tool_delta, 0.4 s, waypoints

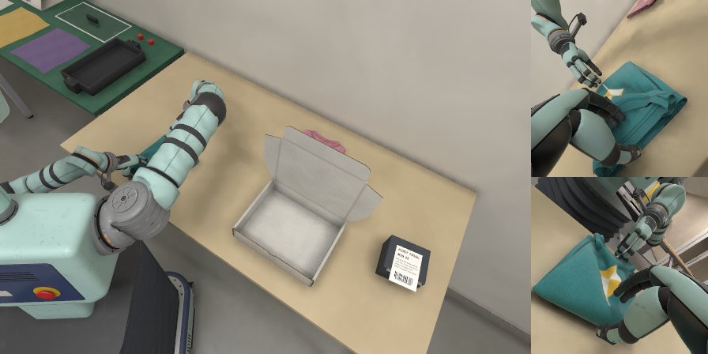R -262 889 731, -13 99 -9, -80 -16 -58, 42, tips 13 12 105, 18 67 105, 4 67 105. L -385 901 590, 6 100 7, -67 9 -74, 36, tips 12 -15 104, 18 -64 105, 3 -64 105. Base. Camera 1745, 4 84 55, 100 -5 0

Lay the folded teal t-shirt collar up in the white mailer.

R500495535500500500499t500500500i500500500m500500500 L501503528500500500501t500500500i500500500m500500500 B500500500
